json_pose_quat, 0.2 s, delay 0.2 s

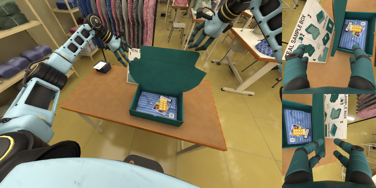R 640 -112 441, 39 31 -87, 91 0 41, 24, tips 19 -20 131, 19 20 131, -19 20 131, -19 -19 131. L 639 236 331, 30 -56 -77, -95 -24 -19, 112, tips 19 66 131, 19 -66 131, -19 -66 131, -19 66 131. Base. Head 14 52. Camera 128 20 645, 60 15 -79, 25 -97 0
{"right": {"position": [0.640, -0.112, 0.441], "rotation": [0.038, 0.660, 0.706, 0.253], "gripper": 0.024, "thumb": [0.019, -0.020, 0.131], "index": [0.019, 0.020, 0.131], "middle": [-0.019, 0.020, 0.131], "ring": [-0.019, -0.019, 0.131]}, "left": {"position": [0.639, 0.236, 0.331], "rotation": [0.126, 0.724, -0.602, 0.312], "gripper": 0.112, "thumb": [0.019, 0.066, 0.131], "index": [0.019, -0.066, 0.131], "middle": [-0.019, -0.066, 0.131], "ring": [-0.019, 0.066, 0.131]}, "base": [0.000, 0.000, 0.000], "head": [0.251, 0.902]}

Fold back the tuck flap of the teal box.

{"right": {"position": [0.640, -0.114, 0.427], "rotation": [0.003, 0.672, 0.706, 0.222], "thumb": [0.019, -0.020, 0.130], "ring": [-0.019, -0.020, 0.131]}, "left": {"position": [0.638, 0.236, 0.325], "gripper": 0.085, "thumb": [0.019, 0.049, 0.132], "index": [0.019, -0.049, 0.132], "middle": [-0.019, -0.049, 0.131], "ring": [-0.019, 0.049, 0.132]}}
